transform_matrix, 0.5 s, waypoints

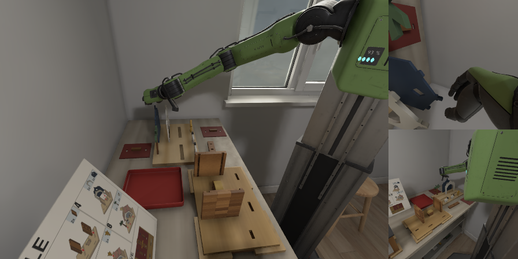R 305 -725 216, -55 -68 -48, 80 -59 -7, 25, tips 15 27 125, 24 67 125, 6 67 126, -10 40 66. Base. Camera 749 8 536, -62 -61 -50, -72 69 4
matrix: 0.240 0.802 -0.548 0.305 0.424 -0.594 -0.683 -0.725 -0.873 -0.068 -0.483 0.216; gripper: 0.025; thumb: 0.015 0.027 0.125; index: 0.024 0.067 0.125; middle: 0.006 0.067 0.126; ring: -0.010 0.040 0.066
base: 0.000 0.000 0.000

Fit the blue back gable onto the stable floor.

matrix: 0.293 0.802 -0.520 0.304 0.498 -0.592 -0.634 -0.723 -0.816 -0.073 -0.573 0.167; index: 0.023 0.067 0.126; ring: -0.010 0.040 0.065
